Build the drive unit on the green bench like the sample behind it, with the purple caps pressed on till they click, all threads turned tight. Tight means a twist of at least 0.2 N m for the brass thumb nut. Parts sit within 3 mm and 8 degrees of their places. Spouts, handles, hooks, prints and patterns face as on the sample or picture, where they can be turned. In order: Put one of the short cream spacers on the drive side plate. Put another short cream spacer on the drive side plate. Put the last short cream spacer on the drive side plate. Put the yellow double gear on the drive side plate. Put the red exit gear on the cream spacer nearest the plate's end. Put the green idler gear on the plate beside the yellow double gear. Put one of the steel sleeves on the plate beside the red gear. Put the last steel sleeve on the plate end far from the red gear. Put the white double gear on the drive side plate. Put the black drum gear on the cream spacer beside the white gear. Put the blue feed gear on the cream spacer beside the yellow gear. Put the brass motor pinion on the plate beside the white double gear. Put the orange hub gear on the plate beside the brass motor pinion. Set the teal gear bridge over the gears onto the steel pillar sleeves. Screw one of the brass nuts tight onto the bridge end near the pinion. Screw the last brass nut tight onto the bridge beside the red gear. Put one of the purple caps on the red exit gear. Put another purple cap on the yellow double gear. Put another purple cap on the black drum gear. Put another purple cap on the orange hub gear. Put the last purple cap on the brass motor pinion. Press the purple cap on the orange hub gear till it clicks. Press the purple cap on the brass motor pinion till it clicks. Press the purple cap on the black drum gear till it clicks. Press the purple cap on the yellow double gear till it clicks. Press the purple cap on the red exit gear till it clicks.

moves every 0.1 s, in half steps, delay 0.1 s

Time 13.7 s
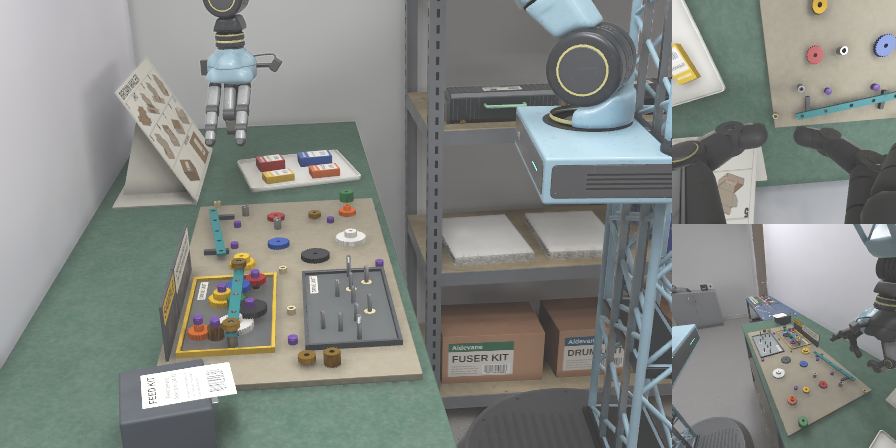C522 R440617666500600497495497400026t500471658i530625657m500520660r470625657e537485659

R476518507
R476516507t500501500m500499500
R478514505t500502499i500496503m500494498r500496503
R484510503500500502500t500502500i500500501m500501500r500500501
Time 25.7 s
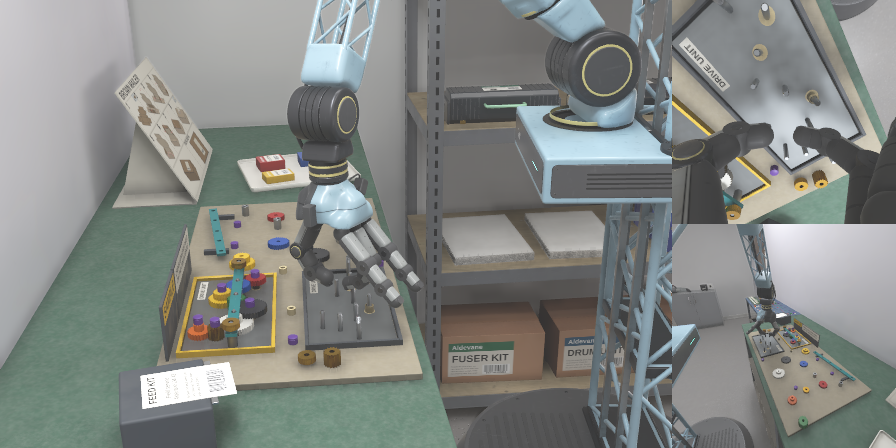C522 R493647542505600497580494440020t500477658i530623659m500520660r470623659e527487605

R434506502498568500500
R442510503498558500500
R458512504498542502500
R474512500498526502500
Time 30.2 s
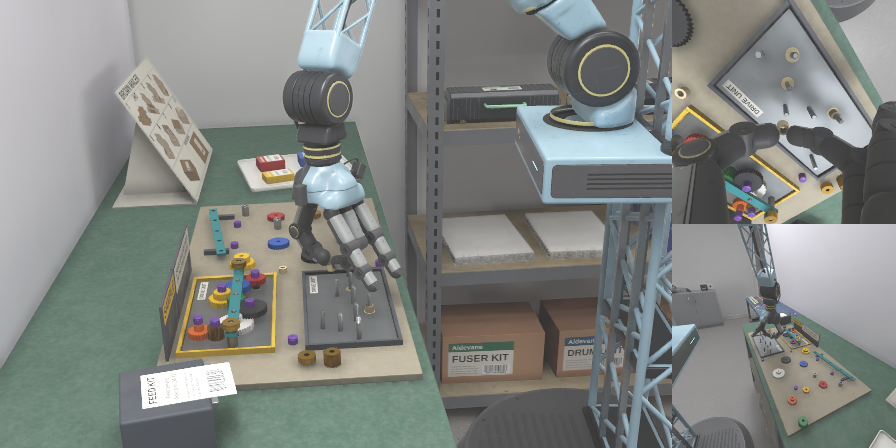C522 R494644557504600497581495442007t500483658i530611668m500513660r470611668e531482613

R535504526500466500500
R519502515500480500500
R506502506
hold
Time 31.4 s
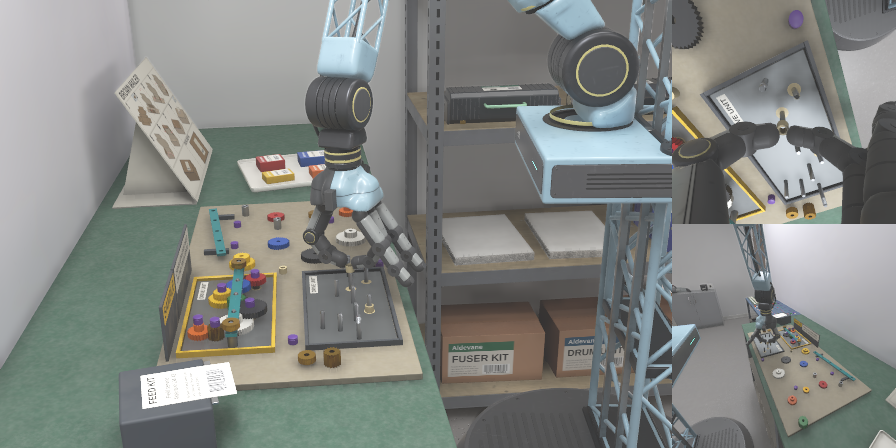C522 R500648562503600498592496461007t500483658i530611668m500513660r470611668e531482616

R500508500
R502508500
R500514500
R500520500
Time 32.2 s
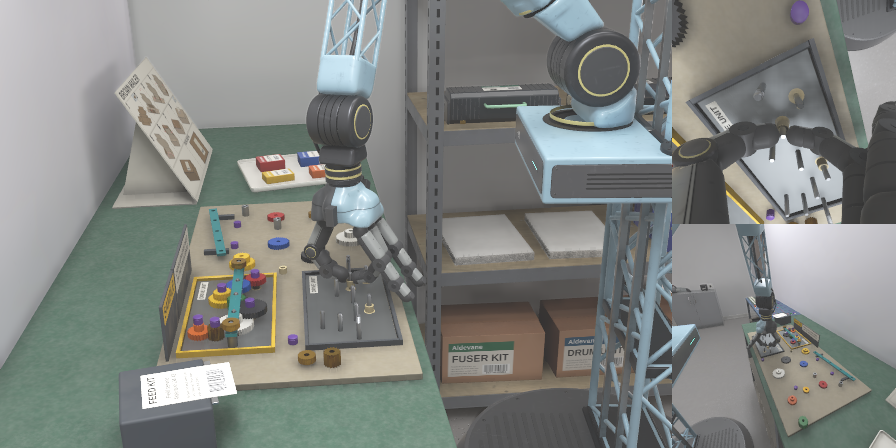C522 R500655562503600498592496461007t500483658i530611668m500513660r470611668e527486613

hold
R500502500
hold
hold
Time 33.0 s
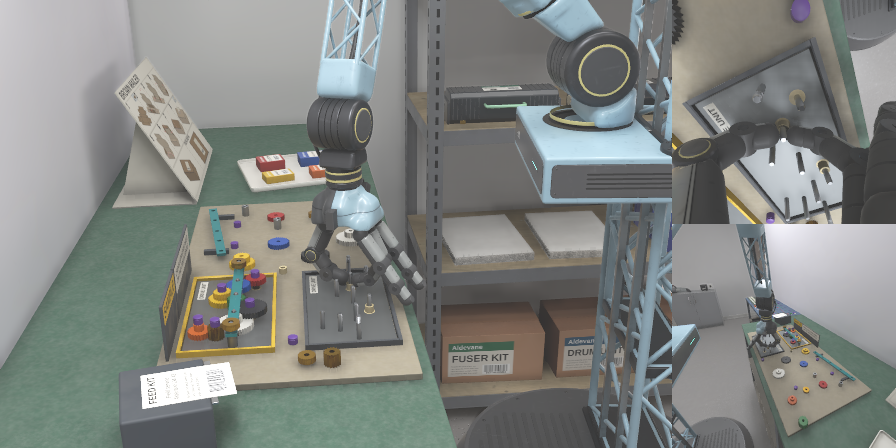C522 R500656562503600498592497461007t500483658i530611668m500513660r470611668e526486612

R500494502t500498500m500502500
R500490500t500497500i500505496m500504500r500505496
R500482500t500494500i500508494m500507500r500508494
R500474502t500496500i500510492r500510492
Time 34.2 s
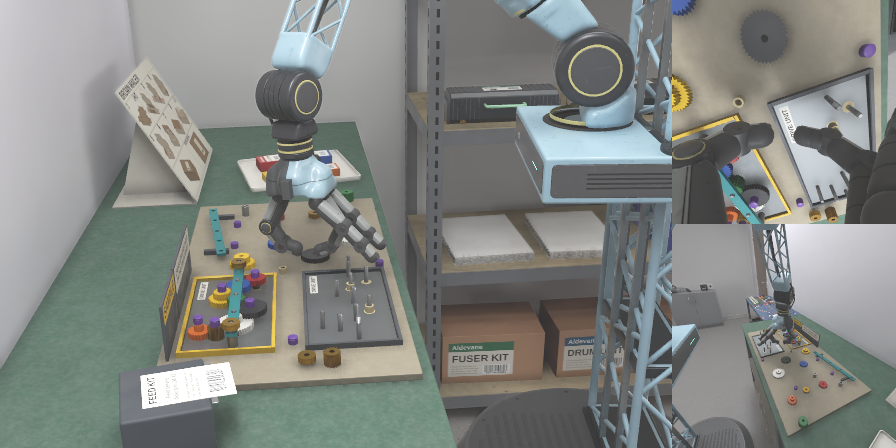C522 R479647575507600498596492472020t500477658i530621660m500521660r470624657e524488631

R448514533500492498500
R467514520500496500500
R485508509
Ri500503497
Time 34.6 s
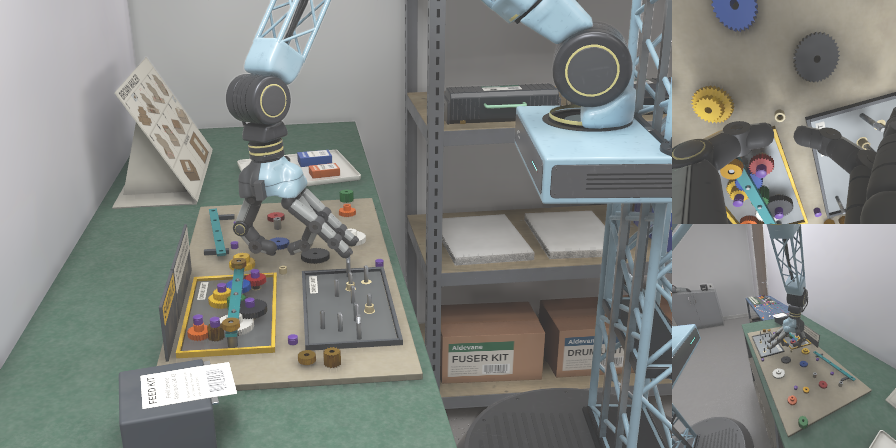C522 R469650582509600498597491478020t500477658i530621661m500521660r470624657e518495638

hold
R500498500
Ri500503497
hold
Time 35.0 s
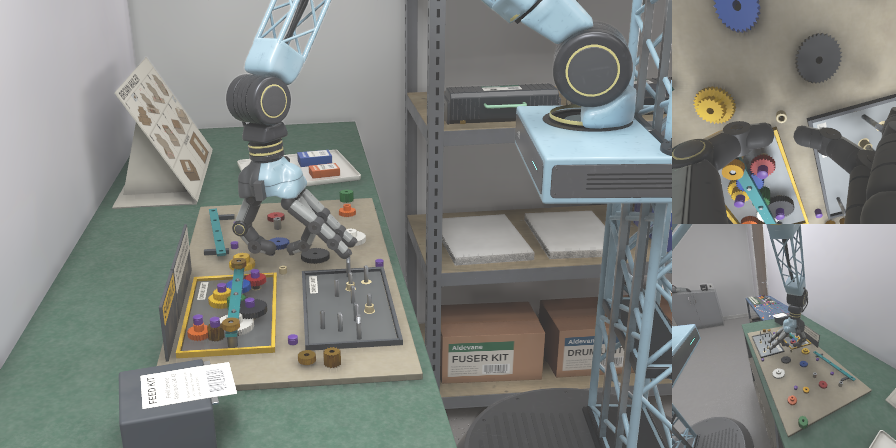C522 R469650582508600498597491478020t500477658i530619662m500521660r470624657e518495638

R500504500i500503497
R502512500i500503497
R502520500i500503497
R500524500
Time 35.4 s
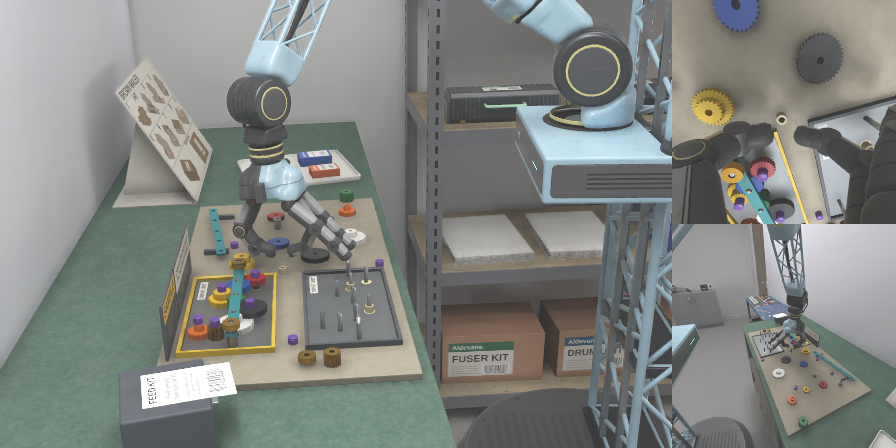C522 R469651582508600498597491478020t500477658i530617664m500521660r470624657e518496638

R500524500
R500522500
R500516500i500506495
R500510500
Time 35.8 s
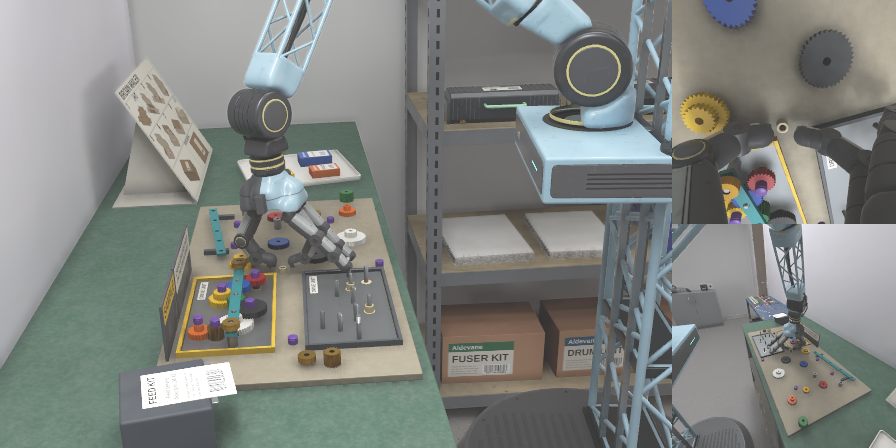C522 R469656582508600498597491477020t500477658i530616665m500521660r470624657e515499637

hold
Ri500505496
R500500500i500505496
Ri500505496
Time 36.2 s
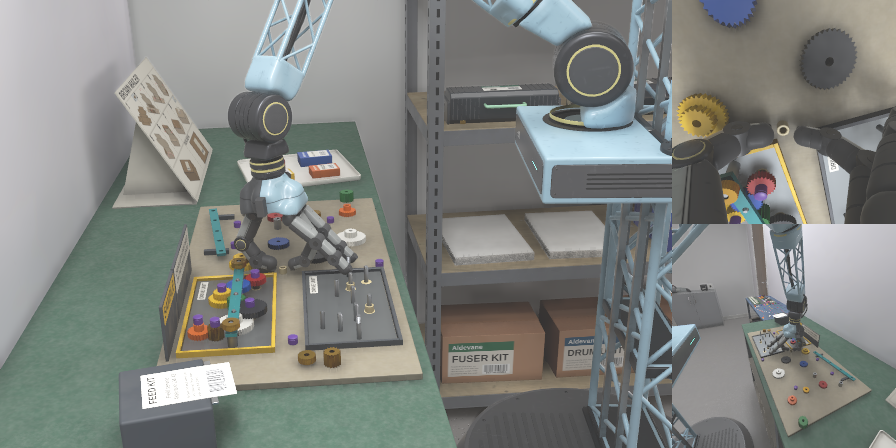C522 R469657582508600498597492477020t500477658i530620661m500521660r470624657e514500637

Ri500504496
Rt500504500m500496500
Rt500505500m500495500
Rt500505500m500495500
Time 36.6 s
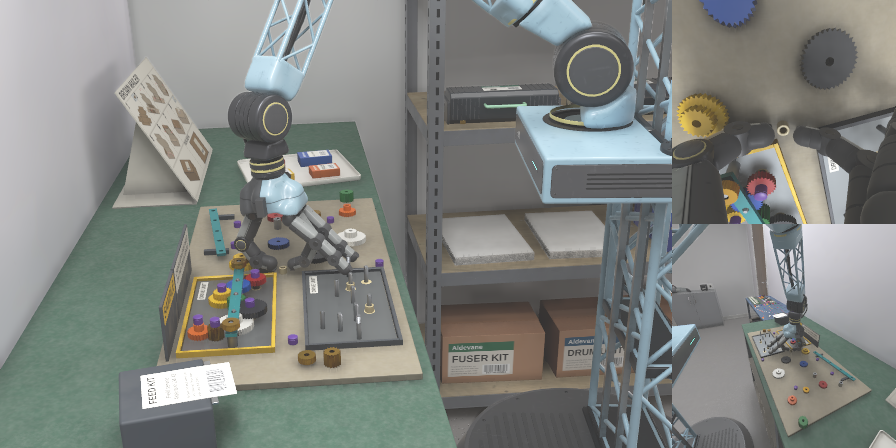C522 R469657582508600498597492478017t500479658i530621660m500519660r470624657e514500637

Rt500504500m500495500
Rt500504500m500495500
Rm500495500
Rt500501500m500498500
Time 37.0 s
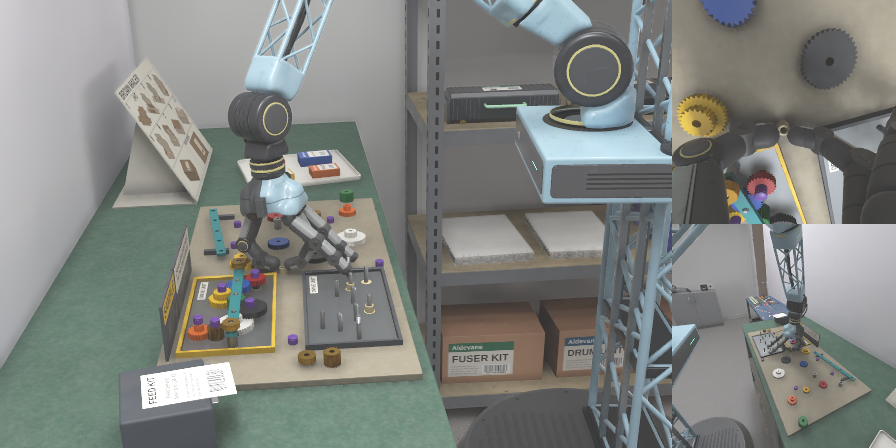C522 R469657582508600498597492478007t500483659i530621660m500514661r470624657e514500637

Rt500501498i500503498m500497498r500498502
R500498500i500499500m500496497r500494505
R500492500t500503498i500497502m500495497r500493506
R508480498500498500500i500494505r500492506
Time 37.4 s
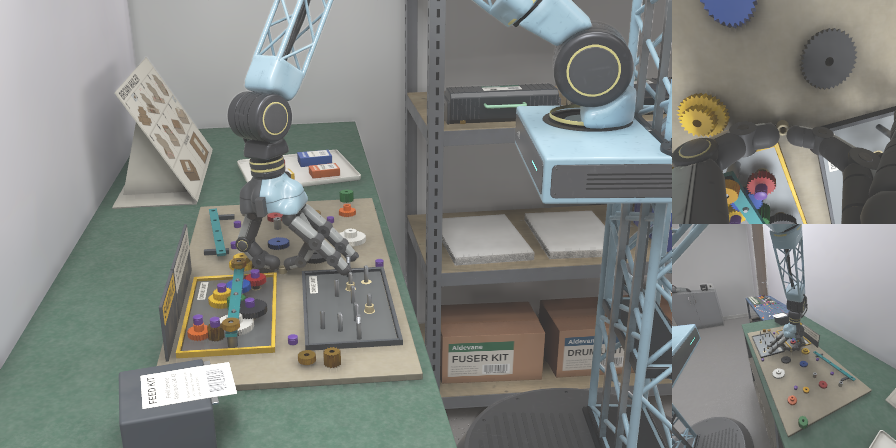C522 R469657582508600498597492477007t500483658i530620661m500513660r470621660e515500637

R518470495500496500500t500503499i500493505m500496498r500492506
R541460486500492502500i500492506r500492505
R565456478500486502500
R590458469500482502500i500496503r500497502
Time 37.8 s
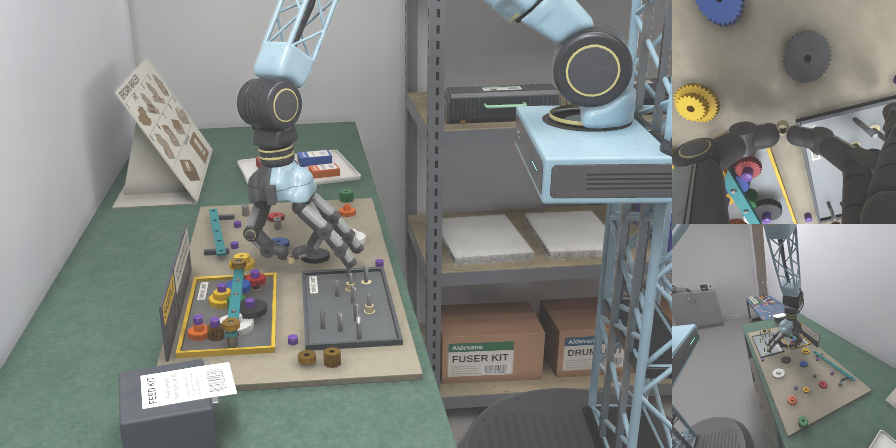C522 R475650580507600498598492482007t500483658i530612667m500513660r470611667e519494636

R606468464502480504500
R610480464502478504500
R602490464500478502500
R578500474500484500500
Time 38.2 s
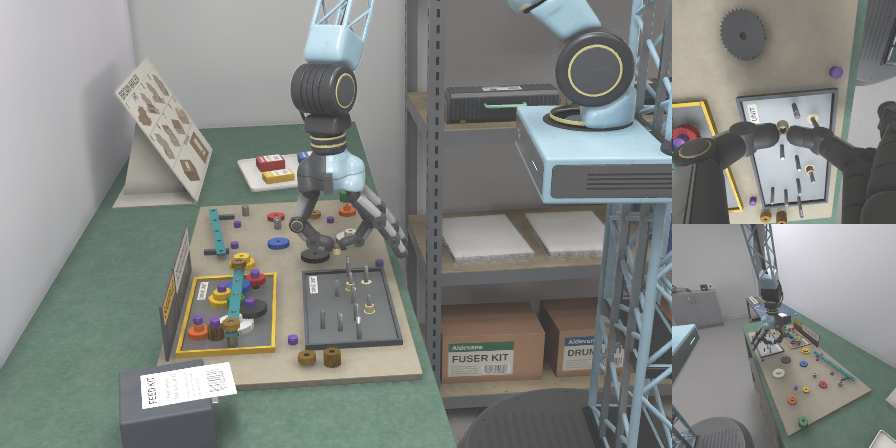C522 R497644572504600500600496497007t500483658i530609669m500513660r470610668e530483630

R551506483500490500500
R529506490
hold
hold
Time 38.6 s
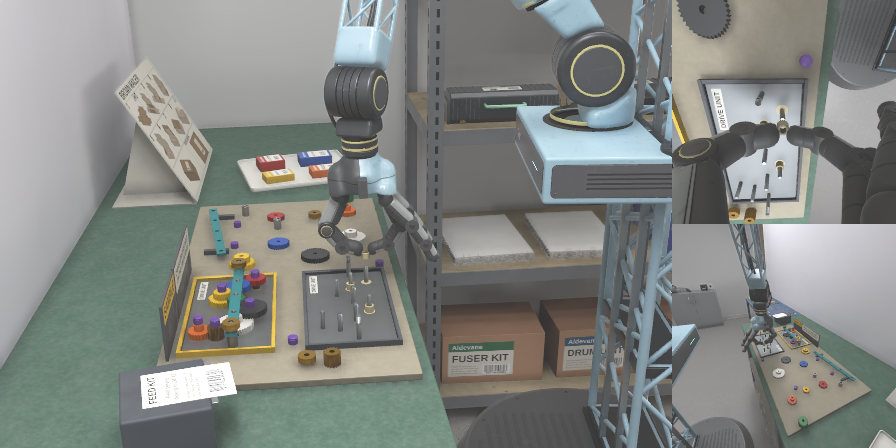C522 R507645569503600501600497503007t500483658i530609669m500513660r470610668e534479625

R500500500
hold
R500504500500498500500
R498510500
R498514500
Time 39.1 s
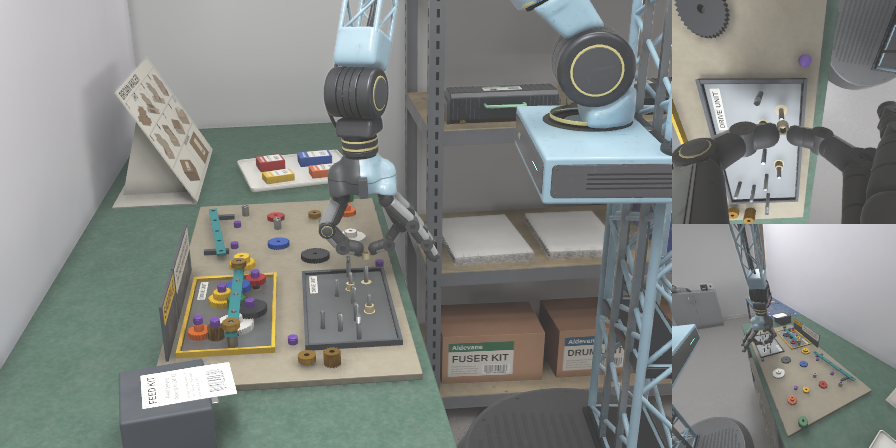C522 R507645569504600500600496504007t500483658i530609669m500513660r470610668e534480625

R500514498
R502512498
R500512500
R500510502
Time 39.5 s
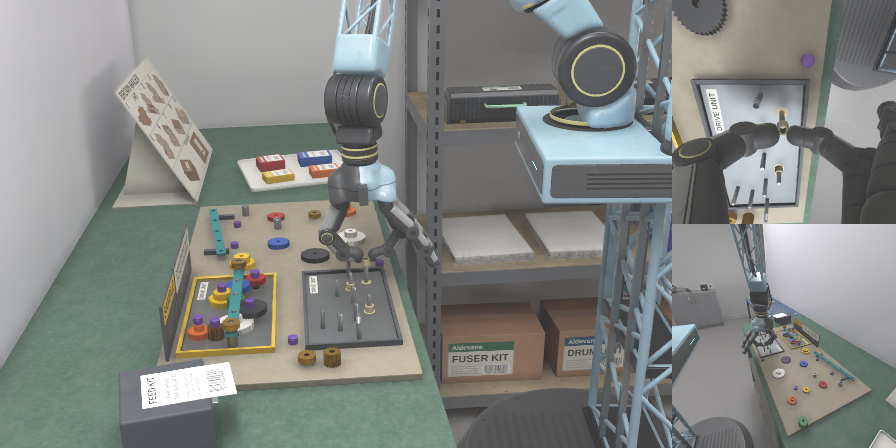C522 R507648569504600500600496504007t500483658i530609669m500513660r470610668e532481623

R500508502
R500510500
R500518500
R500524500e489510481
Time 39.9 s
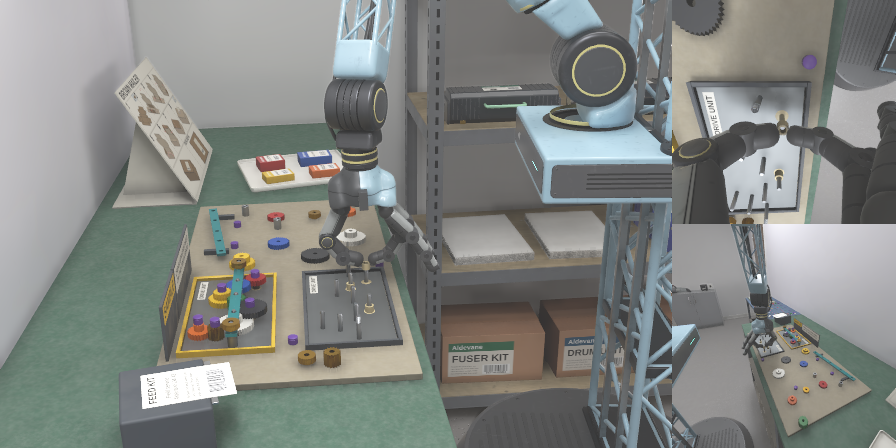C522 R507650569504600501600496504007t500483659i530609669m500513660r470610668e530483622

R500524500
R502520500
R500514500
R500506500
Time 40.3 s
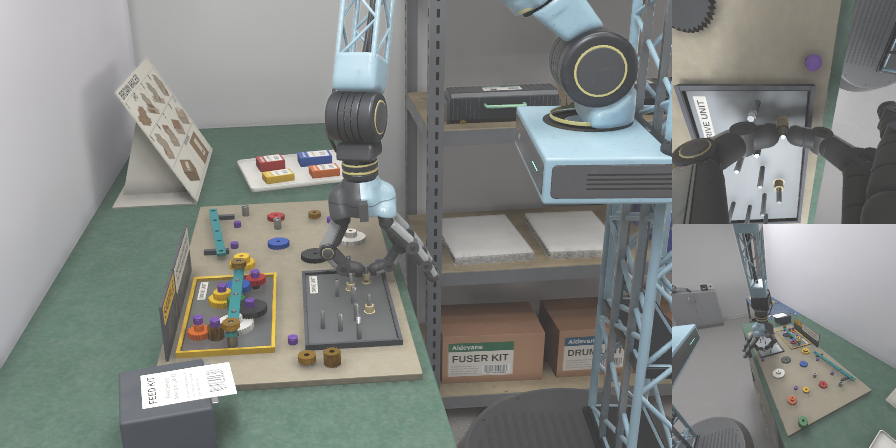C522 R507655569504600501600496504007t500483659i530609669m500513660r470610668e527485619

R500502500
hold
hold
hold
R500498500t500501499m500498499
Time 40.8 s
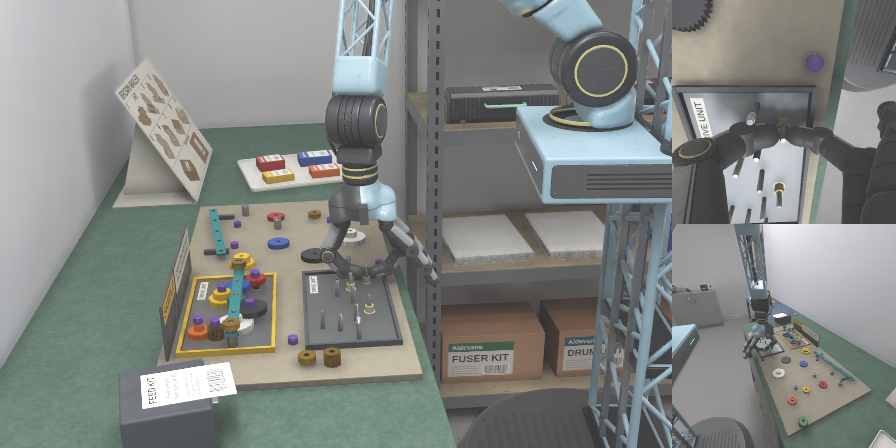C522 R506656569504600500600496504007t500483658i530609669m500513660r470610668e527486618

Rt500500499m500499500
R500496500t500499500m500501500
R500496500
R500494500t500498500m500502500
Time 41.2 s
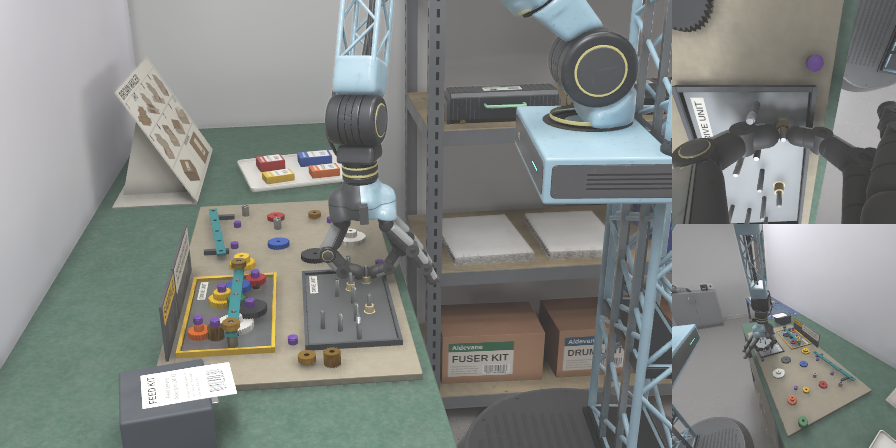C522 R506656569504600501600496504007t500483658i530609669m500513660r470610668e527485619

R500490500t500496500i500506496m500505500r500506496
R500480500t500493500i500511492m500508500r500510493
R498470502t500491500i500512491m500510500r500511492
R490466505500502500500t500491500i500509493m500509500r500509493
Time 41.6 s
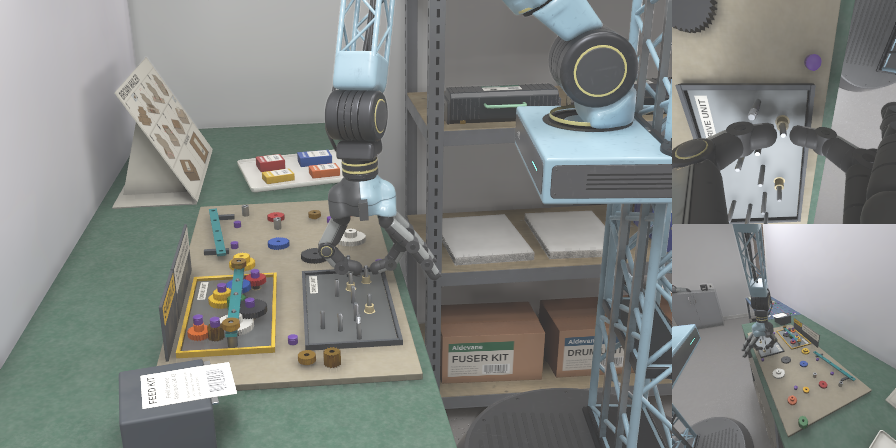C522 R506653569503600500600497504015t500479658i530615665m500518660r470615665e529484620

R475464509500506500500t500495500i500505495
R451468517500510500500r500503497
R428476526498512500500t500499500i500503497r500502498
R410488535500516500500
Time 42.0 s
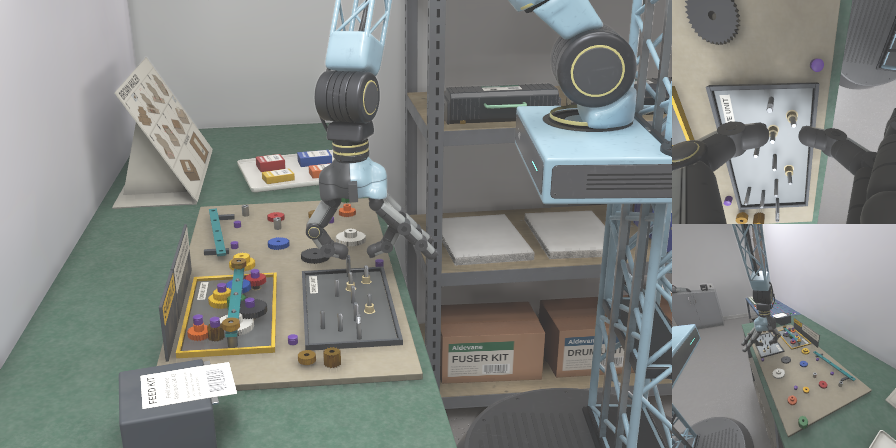C522 R501646571503600500600497500031t500472658i530620661m500526660r470623658e532481626

R398496540500518502500i500505496
R394498540500518502500i500505496
R393502542500518502500
R394506540500520502500i500501499
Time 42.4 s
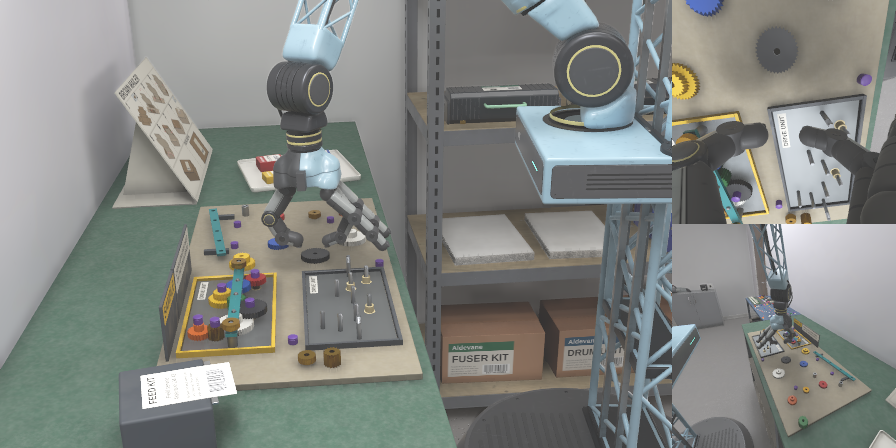C522 R481644579503600500599497488032t500471658i530623658m500526660r470624657e527486634

R394510538502518502500i500501499
R404516535502516502500
R418522529500514502500i500502498
R443522523500512502500
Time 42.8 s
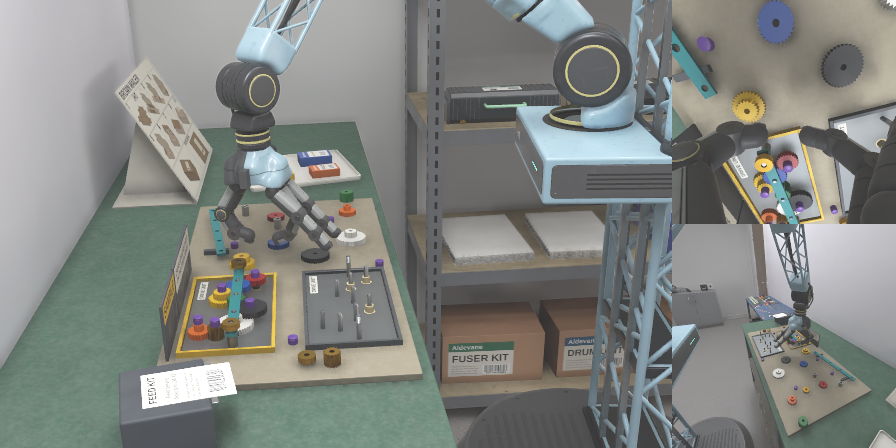C522 R459646587503600500597497475032t500471658i530623659m500526660r470624657e519495639

R465516514
R486508505i500503497
hold
R500500500500502502500
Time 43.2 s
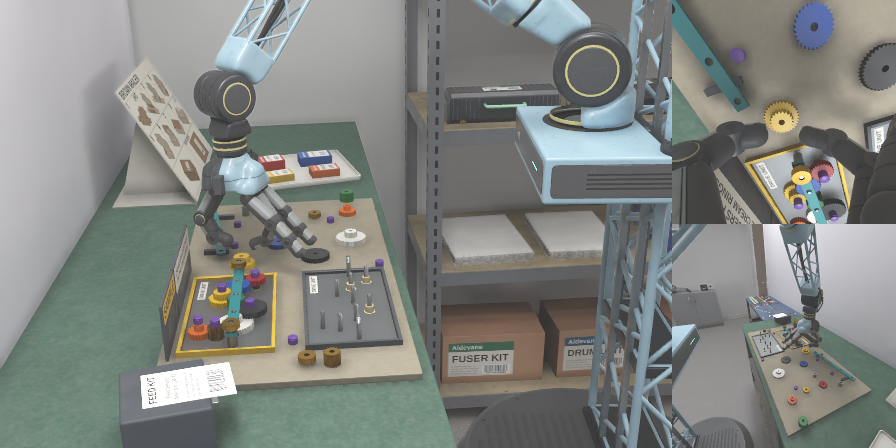C522 R450650590503600499595497470032t500471658i530623659m500526660r470624657e515500640

hold
hold
R500504498
R500510498
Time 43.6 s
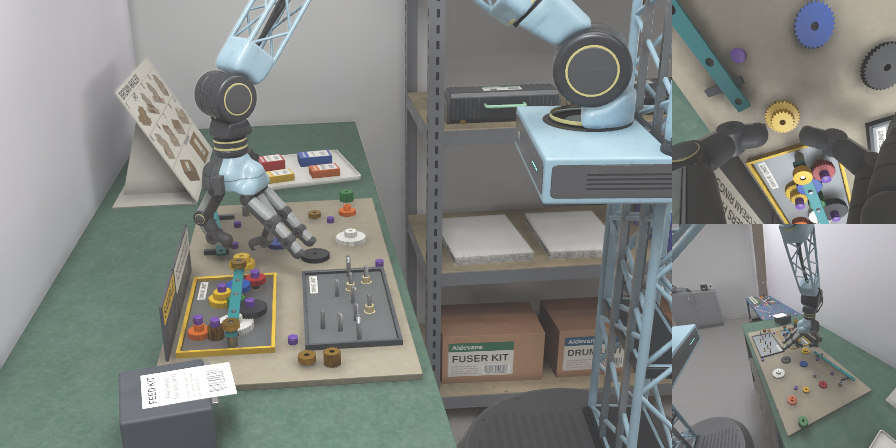C522 R450650590502600499595498469032t500471658i530623659m500526660r470624657e515500640

R500516500
R502518500
R502516500
R500512500
